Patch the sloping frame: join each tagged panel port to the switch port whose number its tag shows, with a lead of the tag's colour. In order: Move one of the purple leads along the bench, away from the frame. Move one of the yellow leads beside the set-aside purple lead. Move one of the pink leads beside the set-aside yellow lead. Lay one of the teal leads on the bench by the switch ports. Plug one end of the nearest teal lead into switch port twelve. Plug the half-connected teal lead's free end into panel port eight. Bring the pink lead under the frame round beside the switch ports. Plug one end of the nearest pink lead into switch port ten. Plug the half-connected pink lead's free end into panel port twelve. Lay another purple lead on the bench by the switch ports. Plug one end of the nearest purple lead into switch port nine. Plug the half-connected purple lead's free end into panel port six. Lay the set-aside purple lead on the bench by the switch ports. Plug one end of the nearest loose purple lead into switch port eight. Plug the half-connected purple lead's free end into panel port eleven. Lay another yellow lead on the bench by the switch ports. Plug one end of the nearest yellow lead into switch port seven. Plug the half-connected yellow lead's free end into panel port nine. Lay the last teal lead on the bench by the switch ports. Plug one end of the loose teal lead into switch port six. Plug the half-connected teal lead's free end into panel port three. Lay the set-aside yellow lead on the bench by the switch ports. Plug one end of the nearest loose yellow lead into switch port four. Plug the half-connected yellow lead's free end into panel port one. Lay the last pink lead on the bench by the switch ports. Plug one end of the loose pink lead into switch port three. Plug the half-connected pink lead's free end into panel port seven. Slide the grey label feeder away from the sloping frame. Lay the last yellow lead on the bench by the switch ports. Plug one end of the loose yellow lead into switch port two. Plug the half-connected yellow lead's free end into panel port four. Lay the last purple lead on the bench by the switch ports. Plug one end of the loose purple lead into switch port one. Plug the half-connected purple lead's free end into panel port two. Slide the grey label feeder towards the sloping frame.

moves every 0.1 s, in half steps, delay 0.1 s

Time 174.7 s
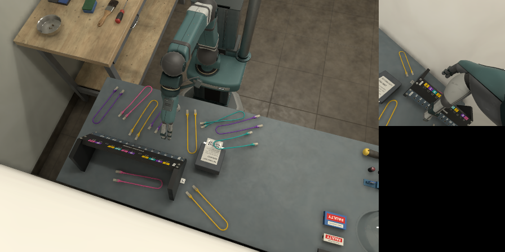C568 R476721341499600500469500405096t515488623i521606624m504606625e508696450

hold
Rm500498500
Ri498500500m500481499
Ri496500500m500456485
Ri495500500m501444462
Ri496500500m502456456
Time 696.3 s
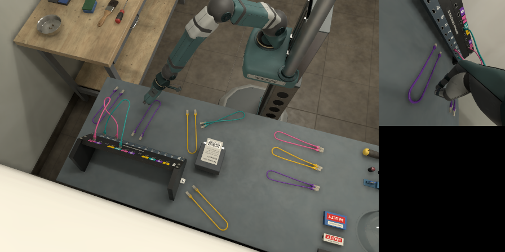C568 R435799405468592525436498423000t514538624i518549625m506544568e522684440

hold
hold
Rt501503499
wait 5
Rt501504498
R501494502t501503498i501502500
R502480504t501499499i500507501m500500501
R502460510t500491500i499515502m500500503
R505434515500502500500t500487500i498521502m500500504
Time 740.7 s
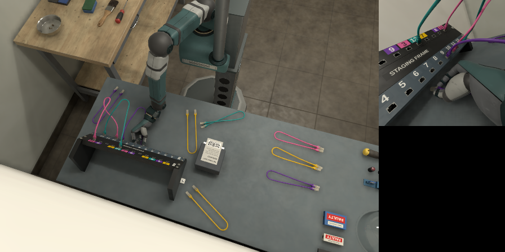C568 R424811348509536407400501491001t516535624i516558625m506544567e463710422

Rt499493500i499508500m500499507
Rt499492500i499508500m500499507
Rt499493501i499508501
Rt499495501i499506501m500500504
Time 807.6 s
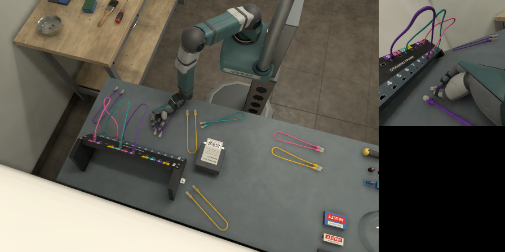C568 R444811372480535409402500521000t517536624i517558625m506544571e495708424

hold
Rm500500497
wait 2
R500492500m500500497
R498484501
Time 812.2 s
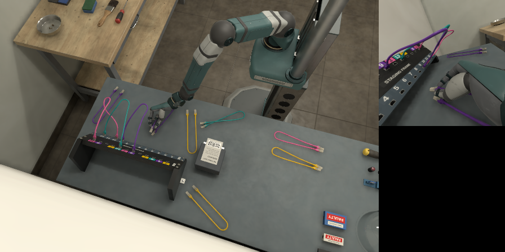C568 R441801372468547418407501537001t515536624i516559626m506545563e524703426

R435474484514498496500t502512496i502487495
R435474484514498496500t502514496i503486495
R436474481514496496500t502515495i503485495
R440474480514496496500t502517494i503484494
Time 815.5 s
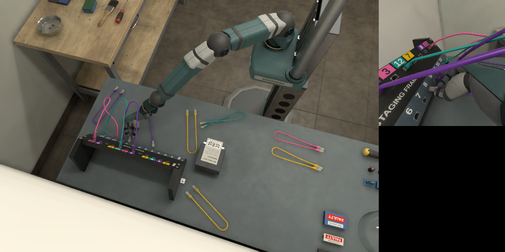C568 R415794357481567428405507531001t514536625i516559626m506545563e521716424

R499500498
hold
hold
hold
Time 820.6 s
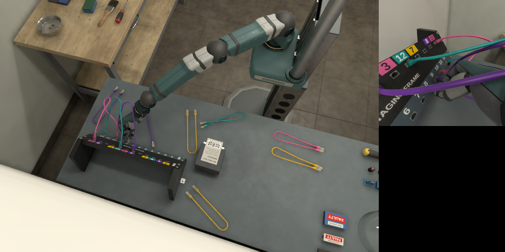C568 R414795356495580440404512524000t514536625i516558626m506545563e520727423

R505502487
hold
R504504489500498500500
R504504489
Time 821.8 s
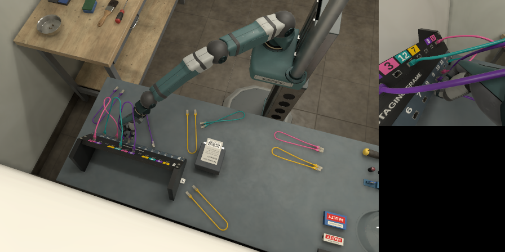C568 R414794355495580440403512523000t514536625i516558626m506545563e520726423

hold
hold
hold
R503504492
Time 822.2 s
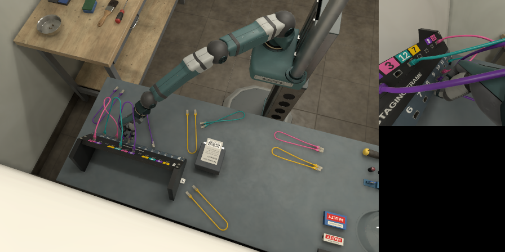C568 R414794355495580440403512523000t514536625i516558626m506545563e520727423

R502504495t502514495i502486495m500499501
Rt501505498i501495498m500501503
R504504494500500500500t501496499i500503499m500499509
R505504496494502505500t501494500i500505500m500499506
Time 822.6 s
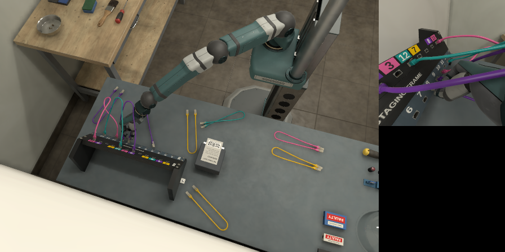C568 R414794355495580440403512523001t514536625i516559626m506545564e520726423

R505504502486506513500t501493500i500505500m500499504
R506504508479510517500t500495500i499505500m500500502
R505506511477510517500t500498500m500500502
R506506513475510518500m500500502
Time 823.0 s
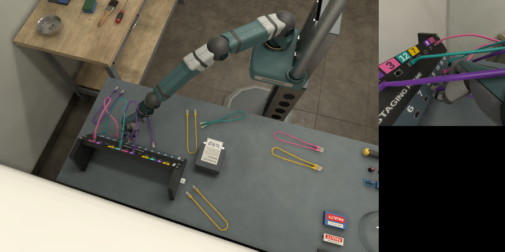C568 R415795355487574434404507526009t515530624i516562625m506544570e521720423

R504504518475510518500t500501500i499503500m500500503
R503504516480508514500m500500503
R501504513485506511500m500500503
R503502505i499502501
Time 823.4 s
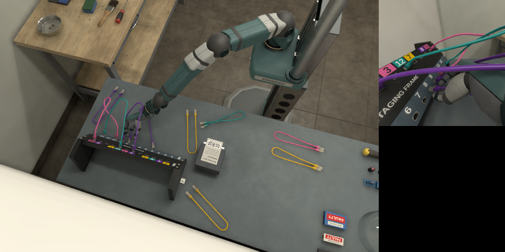C568 R415795357475560424405499531010t515530624i515565625m506544574e521717424

R501502502496502502500i499501501
Rm499500501
Rt500504500i501494500
Ri501493499m500500499
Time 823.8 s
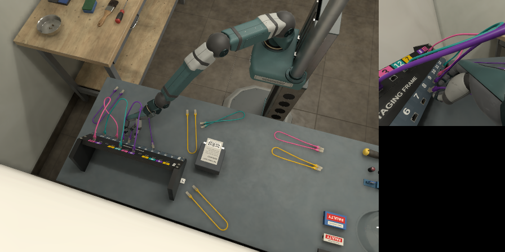C568 R415795358472557423405498533010t515530624i515567626m506544575e521717424

Rt500504500i501492499
Rt500504500i501494500
hold
Rt500504500i500499500m500500501
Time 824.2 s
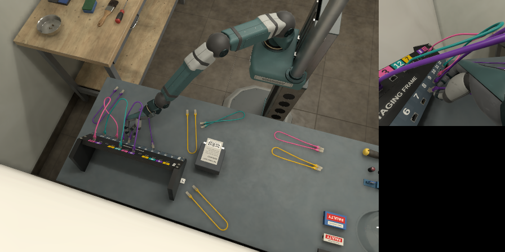C568 R415795358472557423406498533002t515534624i516559625m506544574e521717424

Rt500502500i500496499
Rt500506498i501492497m500500499
Rt500506498i501491498m500500497
hold
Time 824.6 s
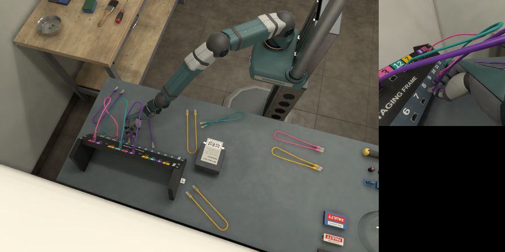C568 R415795358472557423406498533000t515536625i516557626m506544574e521717424

Ri501492498m500500497
R500498496t501506498m500500497
R501496493m500500497
R502494490500498500500m500500497
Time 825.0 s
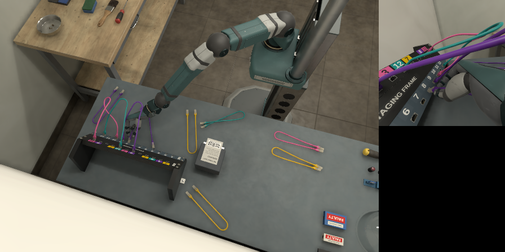C568 R415795358472557423406498533000t515536624i516556626m506544570e521717424

R501494488
R499496487
R499500489
R499502489
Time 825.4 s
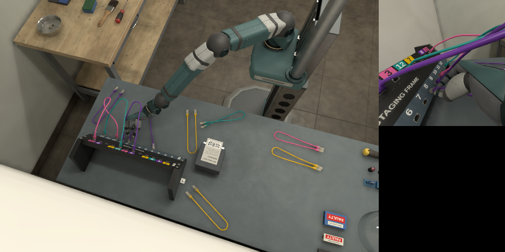C568 R415794357473557423405498532000t515536624i516556626m506544567e521717424

R499504487
R497504488
R497504488499500498500
hold
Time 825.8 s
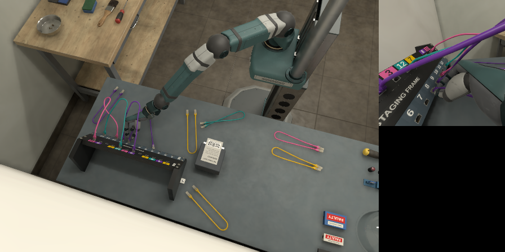C568 R415795356473557422405498532000t515536624i516556626m506544567e521718424

hold
hold
hold
R504502498
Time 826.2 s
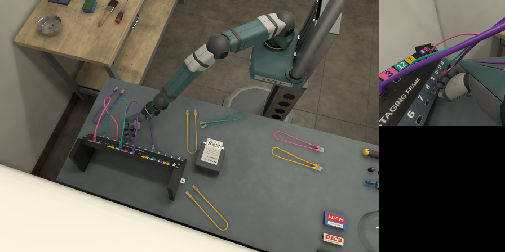C568 R414795355473557422405499532000t515536624i516556626m506544567e521719423

R503498501
R503498501
Rt500507498i501491497
hold
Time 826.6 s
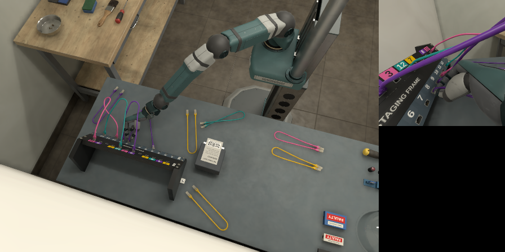C568 R414794355473557422405499532000t515537624i516556626m506544567e521718424

Rt501509497i502489496m500501498
Rm500500498
Rt501504499i501494498m500499500
Rt500496500i500504499m500500502
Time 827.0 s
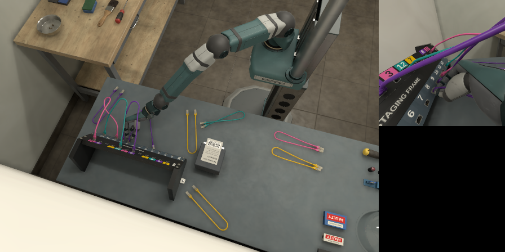C568 R414794355473557422405499532000t515537624i516556626m506544566e521718424

Rt500490501i499510500m500498505
Rt500490501i499511500m500498505
Ri499511500m500498506
Rt500497500i499508500m500500505
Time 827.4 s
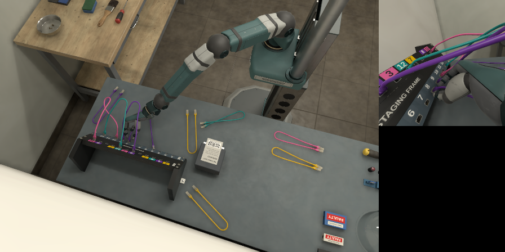C568 R415794355473557422405499532005t515532624i516561625m507543569e521718424

Rm499501505
R498498501i499506500m499502505
R498486501m499502505
R501472502m500502504
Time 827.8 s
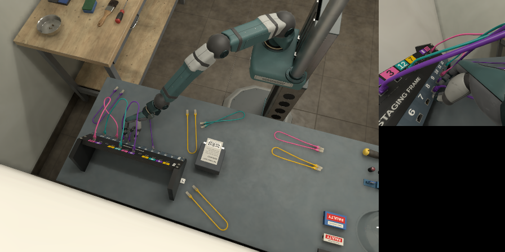C568 R415794355473557422405499532012t515527624i515566625m506542573e521718424

R508456503m500502503
R513448505
R513454505i500500501m500500499
R511464504i500497501m500500498
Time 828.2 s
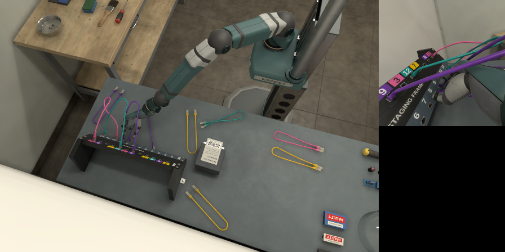C568 R416788356473557422405499532016t515527624i515571625m506544577e522710424

R507480501i501495500
Ri500496500m500499498
hold
hold
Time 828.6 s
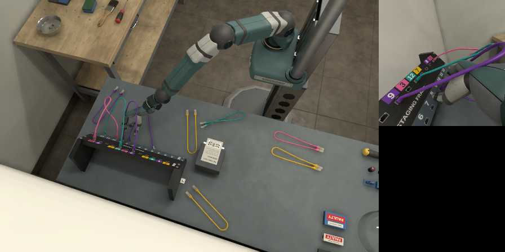C568 R418782357473557422405499532014t515527624i515568626m506545576e524705425

hold
R516508506498500501500
R533518509495500503500
R546526514492502502500
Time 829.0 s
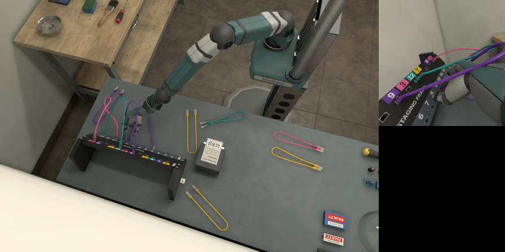C568 R418782357473557422405499532013t515527624i515567626m506544575e524705425

R553528515492502502500
R558530515492500502500
R557532513492500502500
R557532513490500502500
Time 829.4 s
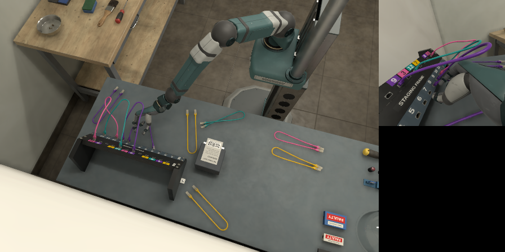C568 R430788360472552419406500533013t515527624i515567626m506543575e526701425

R557530513490500502500
R558530515489500501500
R558530515491500500500t500501500i500499500
R562528515494500501500
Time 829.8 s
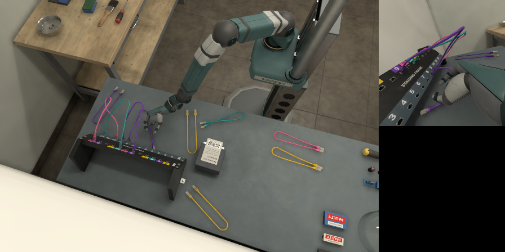C568 R441794363470545416406500533013t515527624i515567626m506543575e527700424

R572520517494498501500
R590504522497496499500
R606490528504494498500
R619478532508492498500
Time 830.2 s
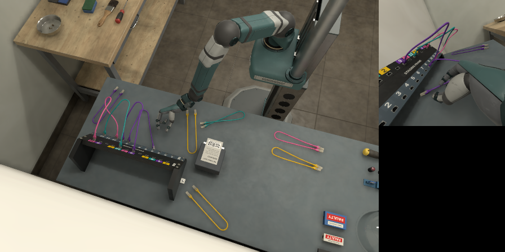C568 R456798367471542414405502532012t515528624i515567626m506543574e529698423

R628474533508490498500
R633472533507488497500
R628474533509488496500
R609488526507490497500
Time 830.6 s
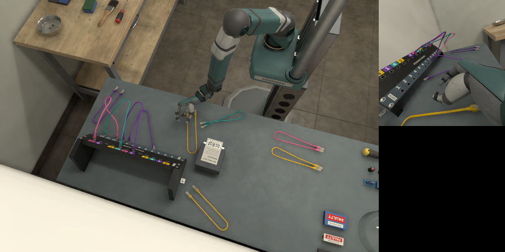C568 R482794375477547415404501526012t515528624i515566626m506543574e537685424

R585506520505490497500
R548526508
R520534500
R505524497
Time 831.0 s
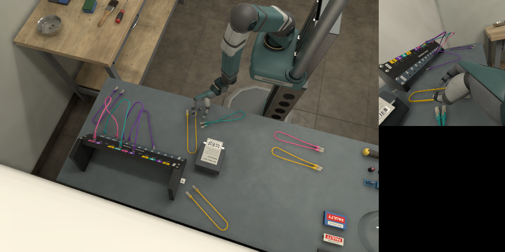C568 R499794380483551416402502521012t515528624i515566626m506543574e541682423

R501510497
hold
hold
hold
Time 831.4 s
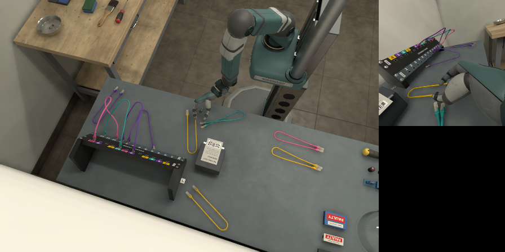C568 R500798380483551416402502520012t515528624i515566626m506543574e539685421

B505500500
B515500500
B527500501
R495500503500500500500 B537500500
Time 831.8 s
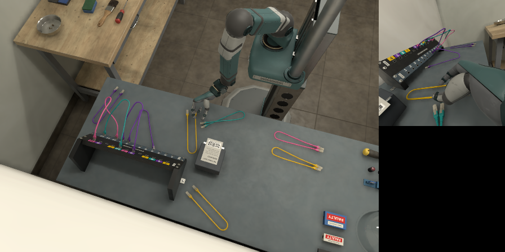C568 R497797381483551416402502520012t515528624i515566626m506543574e537685422

R498500501 B546500500
B554500500
B561500501
B566500501
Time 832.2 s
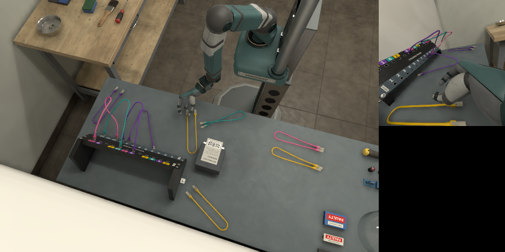C568 R478797387484551416402502520012t515528624i515566626m506543574e520685427

B569500501
B570500501
B570500502
B568500502
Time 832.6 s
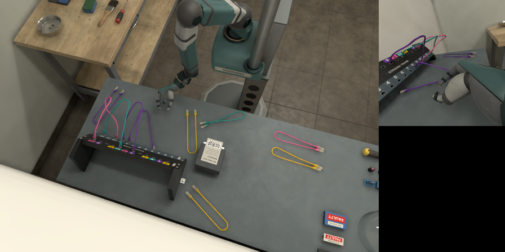C568 R450797395484551416402502520012t515528624i515566626m506543574e493685436

B564500501
B559500501
B551500501
B542500501
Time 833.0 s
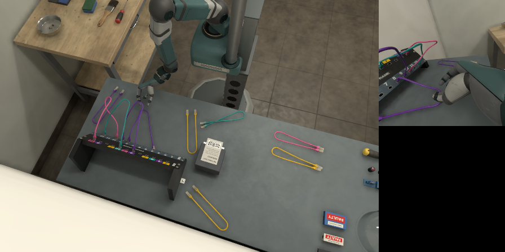C568 R426797402484551415402502519012t515528624i515566626m506543574e467685443

B532500501
B522500501
B511500500
hold
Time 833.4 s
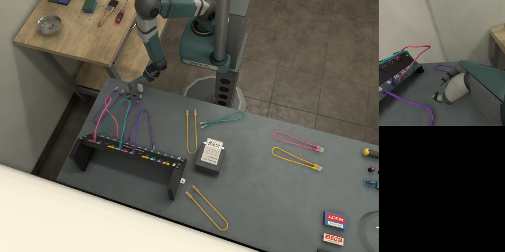C568 R414798406485551415402502519012t515528624i515566626m506543574e453685447

hold
hold
hold
hold
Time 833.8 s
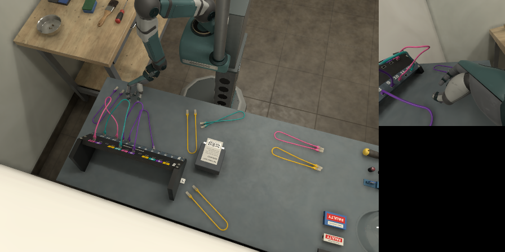C568 R414797406484551415402502519012t515528624i515566626m506543574e453685448

hold
R500482500
R500460500
R501432502
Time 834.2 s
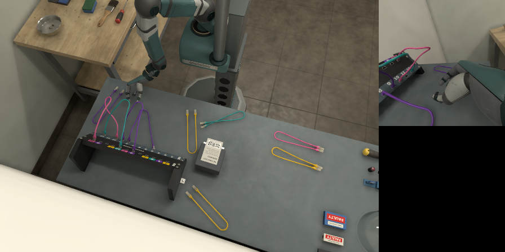C568 R414795406484551415402502519012t515528624i515566626m506543574e453684448

R501410502
R500388500
R501372497
R509366491500496500500
